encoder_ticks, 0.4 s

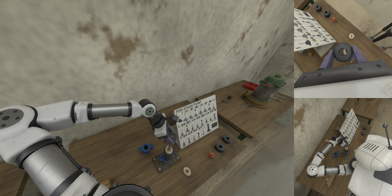R joints -39 108 89 138 58 47 35, 443 -272 268, -31 -47 -83, -83 55 0, 56. Torso joints 670. Base. Camera 247 -38 735, 71 -35 -61, -44 -90 0
1606,3277,3057,3620,2705,2587,2441,56,670,0,0,2048

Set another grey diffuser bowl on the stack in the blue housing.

1598,3267,3061,3641,2709,2584,2449,46,670,0,0,2048
